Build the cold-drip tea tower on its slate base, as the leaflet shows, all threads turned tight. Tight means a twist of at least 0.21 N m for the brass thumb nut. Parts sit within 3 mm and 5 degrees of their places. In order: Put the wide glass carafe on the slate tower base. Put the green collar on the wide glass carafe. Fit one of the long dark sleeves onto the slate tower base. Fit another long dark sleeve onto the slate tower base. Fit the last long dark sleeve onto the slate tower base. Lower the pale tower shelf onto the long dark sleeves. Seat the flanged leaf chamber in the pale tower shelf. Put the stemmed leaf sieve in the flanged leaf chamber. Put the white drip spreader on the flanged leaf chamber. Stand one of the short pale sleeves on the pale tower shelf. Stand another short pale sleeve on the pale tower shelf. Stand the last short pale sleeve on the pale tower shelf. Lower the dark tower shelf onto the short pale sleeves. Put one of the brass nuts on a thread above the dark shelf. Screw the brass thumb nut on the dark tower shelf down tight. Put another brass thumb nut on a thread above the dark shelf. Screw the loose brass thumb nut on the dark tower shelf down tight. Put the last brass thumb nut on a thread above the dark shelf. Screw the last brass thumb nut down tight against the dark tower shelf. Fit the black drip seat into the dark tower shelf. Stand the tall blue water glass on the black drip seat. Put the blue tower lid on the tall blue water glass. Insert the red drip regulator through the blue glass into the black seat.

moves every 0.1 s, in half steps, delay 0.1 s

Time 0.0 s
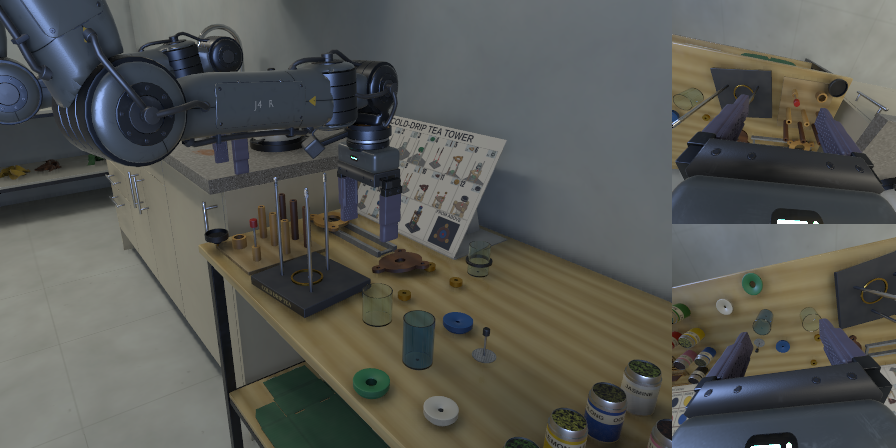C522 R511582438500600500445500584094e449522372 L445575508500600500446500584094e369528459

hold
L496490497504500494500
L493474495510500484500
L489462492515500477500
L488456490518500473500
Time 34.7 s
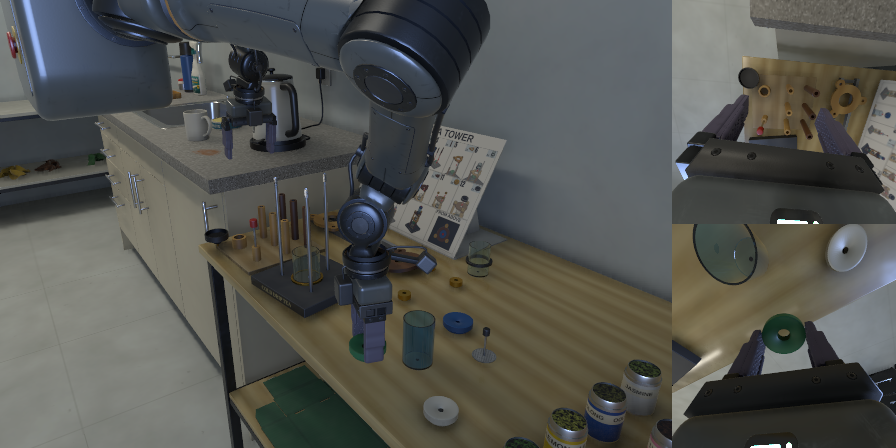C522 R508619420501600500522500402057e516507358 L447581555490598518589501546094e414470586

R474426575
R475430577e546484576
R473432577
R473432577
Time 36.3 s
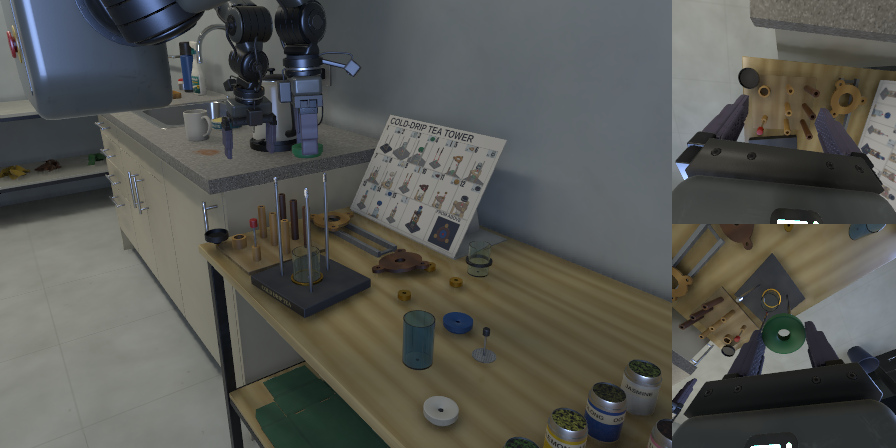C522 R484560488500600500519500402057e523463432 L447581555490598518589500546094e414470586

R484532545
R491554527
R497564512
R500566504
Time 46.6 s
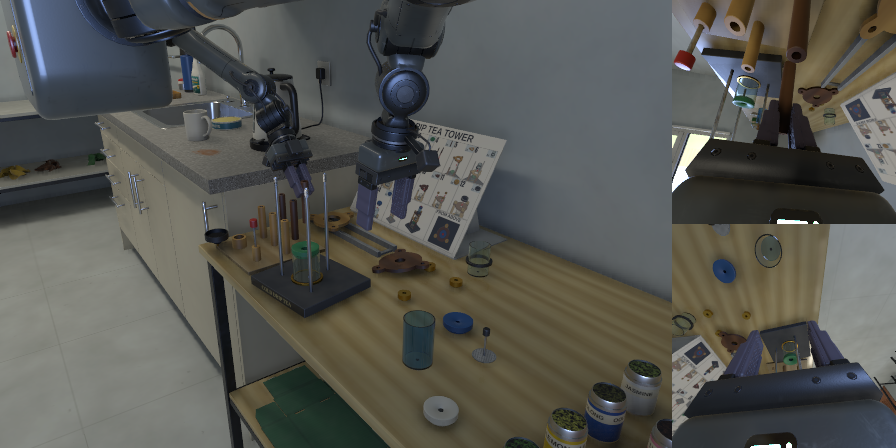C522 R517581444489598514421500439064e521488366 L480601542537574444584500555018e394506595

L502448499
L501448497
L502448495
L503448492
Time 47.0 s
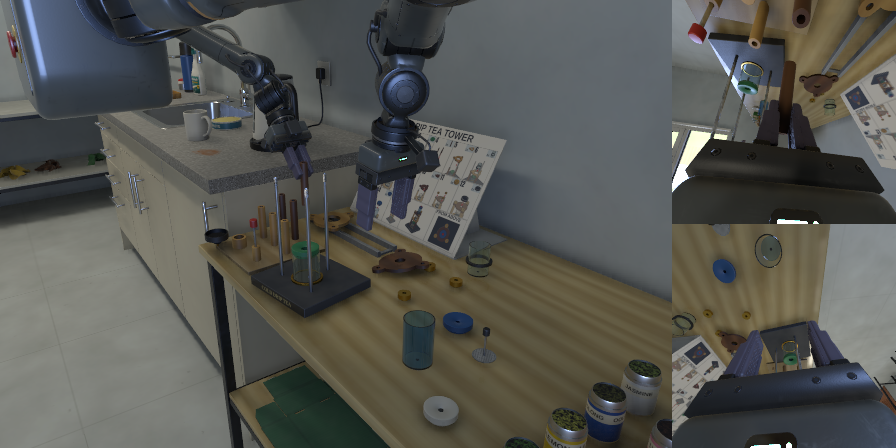C522 R517581444489598514421500439064e521488366 L480588542537574444584500555018e390500596

L506450488e496476502
L508450485e500474500
L507450479500506500500
L509452473500514500500
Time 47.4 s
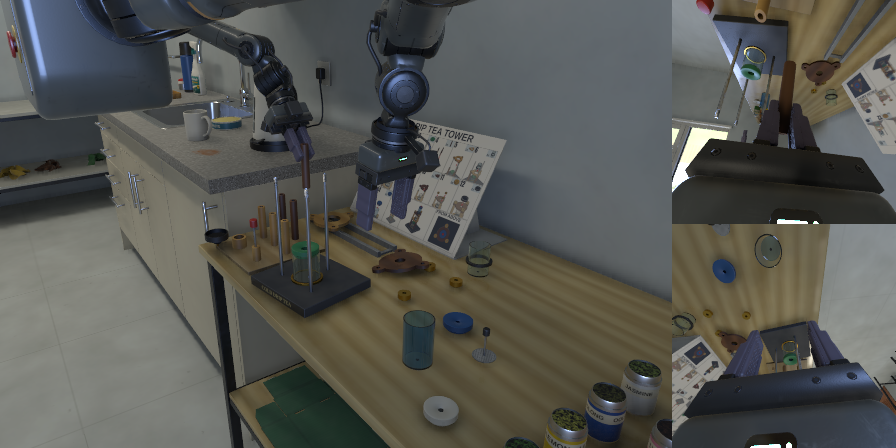C522 R517581444489598514421500439064e521488366 L482577538536574443585500553018e389495596

L510452466500524500500
L511454459500532500500
L513456454500536500500
L515460448500538500500
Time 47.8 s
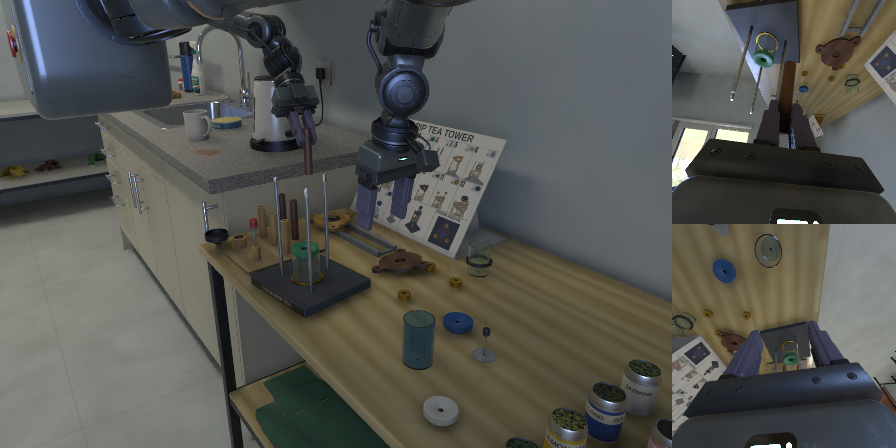C522 R517581444489598514421500439064e521488366 L484567530522574437594500533018e399489594

L517464443500538500500e572466479
L518466440500538500500
L518466440500538500500
L520466439500536500500
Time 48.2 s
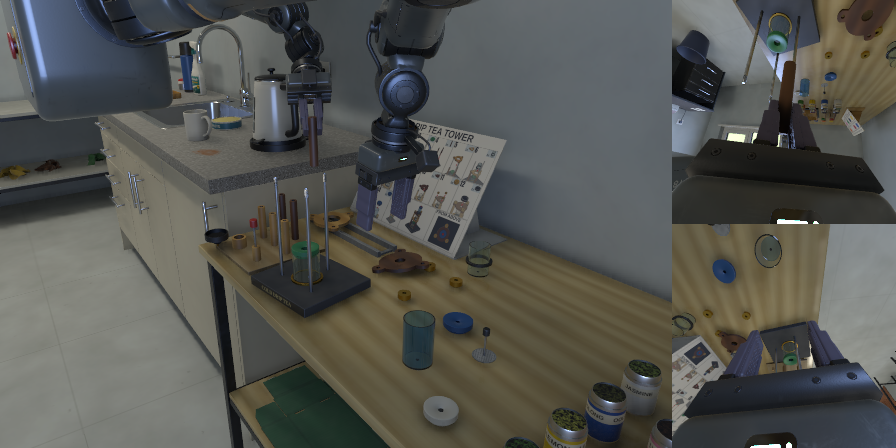C522 R517581444489598514421500439064e521488366 L487560518506575434600500508018e411484590

L519468442500536500500
L518474445500536500500
L513494458500526500500
L509514473500516500500
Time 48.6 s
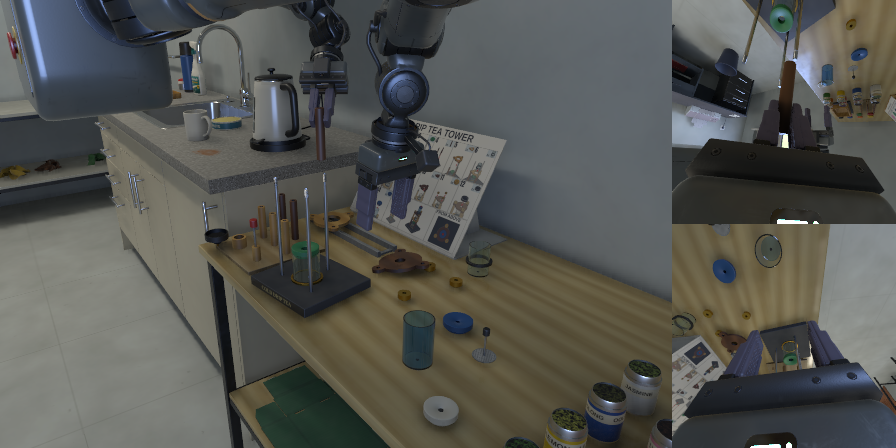C522 R517581444489598514421500439064e521488366 L492554505487575435598500479018e431477578

L503520488
L501514497
L501510502
L500508500500500500500
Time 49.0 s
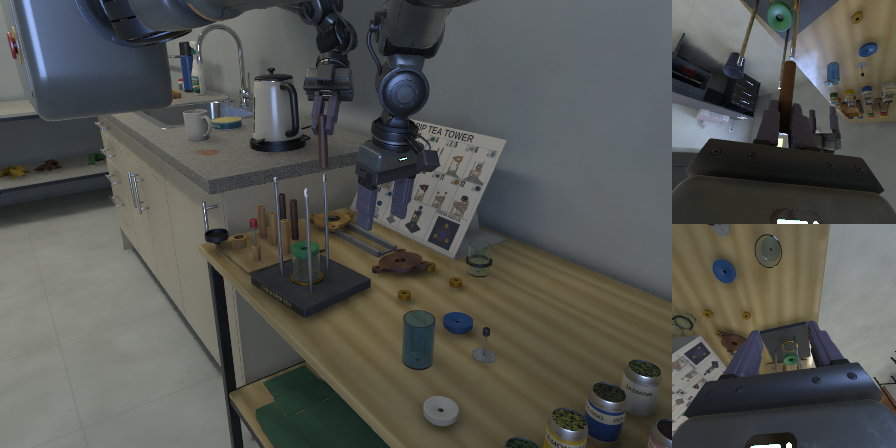C522 R517581444489598514421500439064e521488366 L492557504484575435597500476018e433479577

hold
L500502500
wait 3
L502502499
L502506499
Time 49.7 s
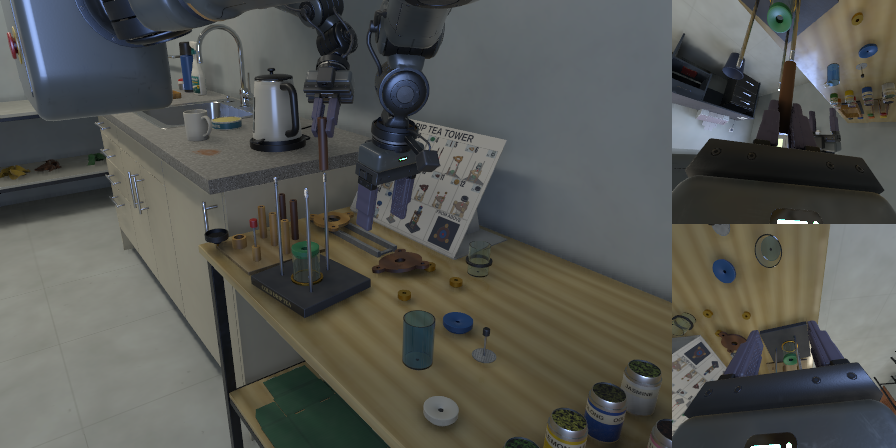C522 R517581444489598514421500439064e521488366 L492558504484575435597500476018e434479576

L502508499
L502510499
L500510500
L500510500
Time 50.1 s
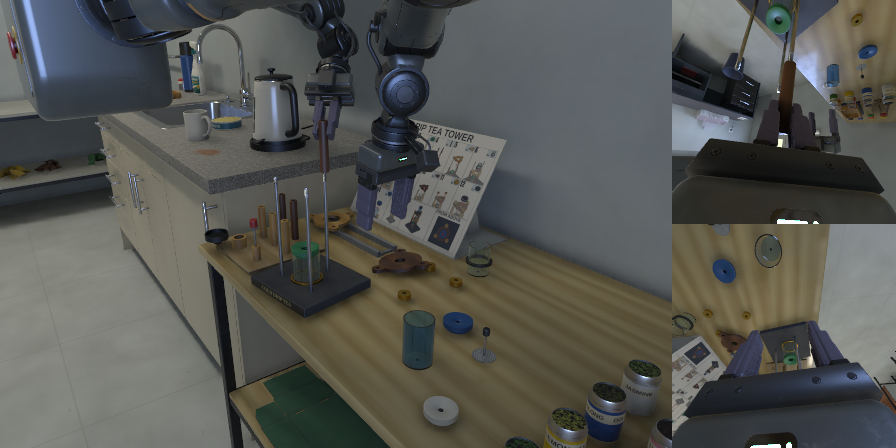C522 R517581444489598514421500439064e521488366 L493560503484575435597500476018e434481576

L500510500
L500510500e502498499
L500510500
L500510500
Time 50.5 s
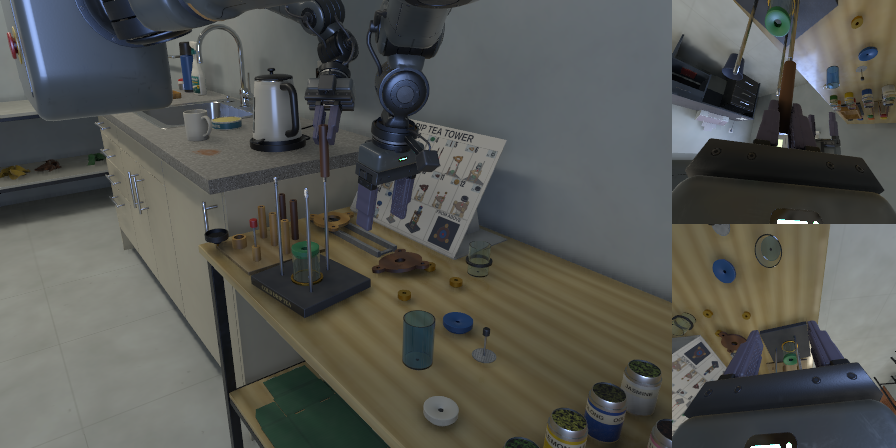C522 R517581444489598514421500439064e521488366 L493563503484575435597500476018e435481576

L500510500
L500508500
L500510500
L500510500
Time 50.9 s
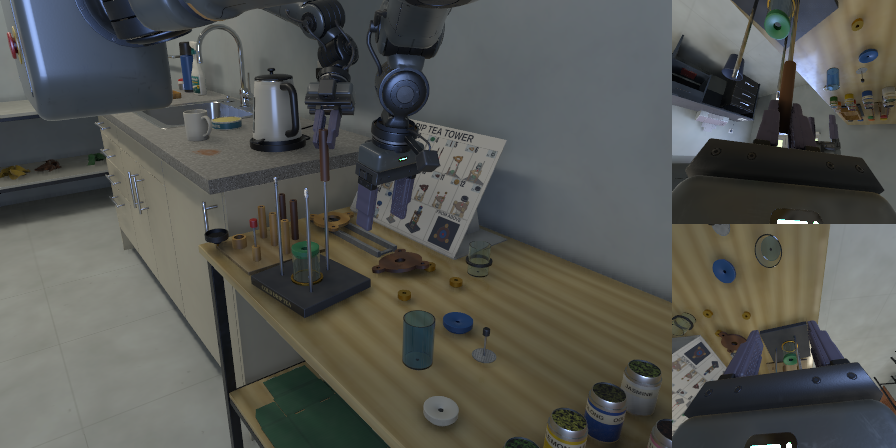C522 R517581444489598514421500439064e521488366 L493565503484575435597500476018e435482576

L500500500
hold
hold
hold
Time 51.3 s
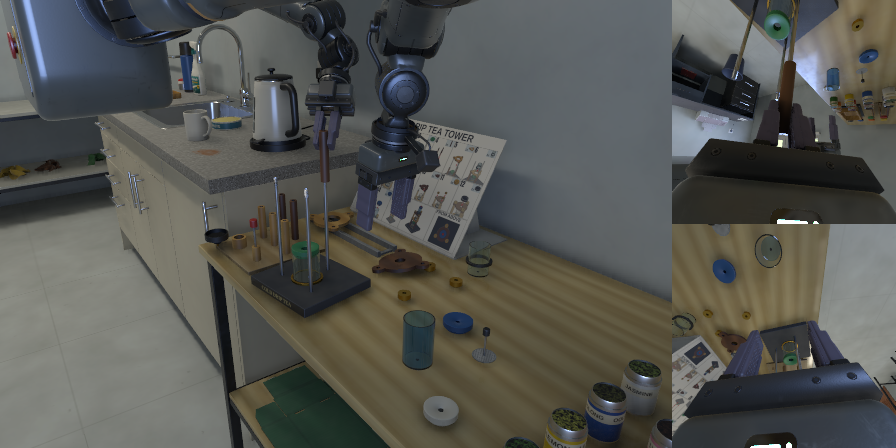C522 R517581444489598514421500439064e521488366 L493565503484575435597500476018e435482576

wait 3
L500500500500494500500
L501502502500484500500
L501502502500476500500
L499502503500474500500
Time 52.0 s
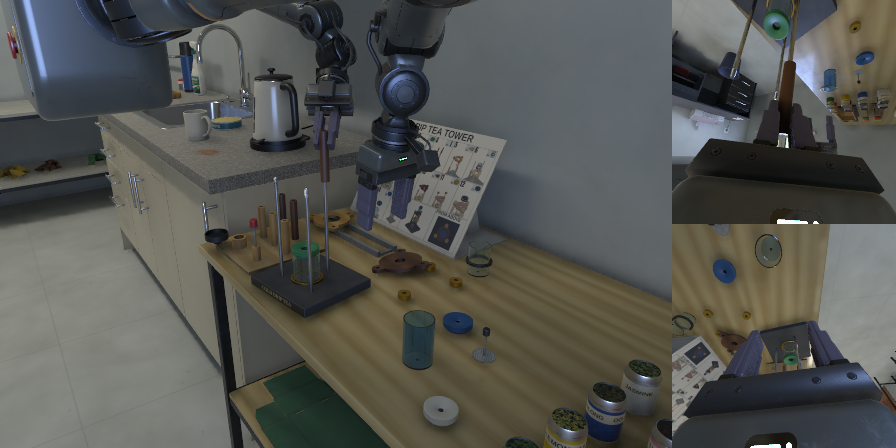C522 R517581444489598514421500439064e521488366 L493565503488575434598500482018e433483577

L499502503500474500500
L498502501501474502500
L497502499501488502500
L496502497500512500500
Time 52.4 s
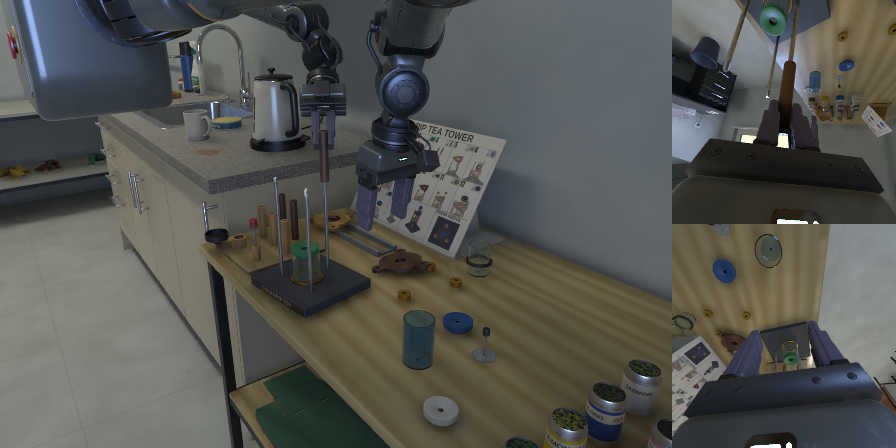C522 R517581444489598514421500439064e521488366 L493565504501574433600500502018e426487583

L497504495500526500500
L502504495501528502500
L503504496500528500500
L503502496499528498500
